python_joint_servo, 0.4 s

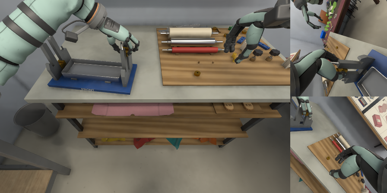R joints 93 80 -39 120 117 -111 91, 524 -220 202, 0 0 -100, 99 11 0, 31, tips 13 18 105, 18 61 106, 3 61 105. L joints 93 47 -43 79 123 -90 -28, 639 72 134, 33 -4 -94, 12 99 0, 28, tips 12 -24 104, 18 -56 105, 2 -73 105. Torso joints 121. Base. Head 0 34. Camera 237 0 395, 62 0 -79, 0 -100 0
right.servo_j([1.616, 1.403, -0.680, 2.089, 2.040, -1.936, 1.584])
right.gripper.move(0.031)
right.move_thumb(0.013, 0.018, 0.105)
right.move_index(0.018, 0.061, 0.106)
right.move_middle(0.003, 0.061, 0.105)
left.servo_j([1.615, 0.824, -0.754, 1.378, 2.154, -1.568, -0.484])
left.gripper.move(0.028)
left.move_thumb(0.012, -0.024, 0.104)
left.move_index(0.018, -0.056, 0.105)
left.move_middle(0.002, -0.073, 0.105)
torso.move(0.121)
base.move(0.000, 0.000, 0.000)
head.move(0.000, 0.601)

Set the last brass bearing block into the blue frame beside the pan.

right.move_thumb(0.012, 0.018, 0.105)
right.move_middle(0.004, 0.062, 0.105)
left.servo_j([1.391, 0.907, -0.635, 1.757, 1.693, -1.229, -0.590])
left.gripper.move(0.013)
left.move_thumb(0.015, -0.043, 0.097)
left.move_index(0.017, -0.042, 0.101)
